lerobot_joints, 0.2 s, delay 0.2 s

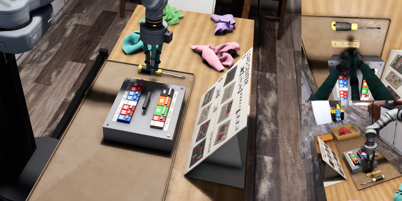R joints -64 74 56 70 -17 63 19, 591 64 940, 1 0 -100, 72 70 0, 20. Torso joints 834. Base. Camera 836 -1157 1837, -15 75 -65, 97 22 3
{"j1.pos": -64.1, "j2.pos": 73.5, "j3.pos": 55.8, "j4.pos": 70.1, "j5.pos": -17.0, "j6.pos": 62.9, "j7.pos": 19.5, "grip.pos": 16, "t1.pos": 833.6, "forward.pos": 0.0, "left.pos": 0.0, "turn_left.pos": 0.0}

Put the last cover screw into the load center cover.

{"j1.pos": -67.2, "j2.pos": 75.9, "j3.pos": 53.6, "j4.pos": 77.5, "j5.pos": -15.1, "j6.pos": 56.8, "j7.pos": -4.8, "grip.pos": 16, "t1.pos": 833.9, "forward.pos": 0.0, "left.pos": -0.1, "turn_left.pos": 0.0}
